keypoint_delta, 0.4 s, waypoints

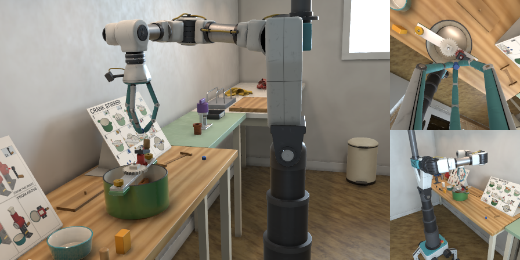R -179 299 1236, 1 100 0, 24 0 97, 12, tips 0 -10 199, 13 8 200, -10 6 199. Base. Camera 542, -1 24 97, 100 4 0

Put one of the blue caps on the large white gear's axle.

R476565463501500514495500490t501508498i483493494m515493495 B500500500
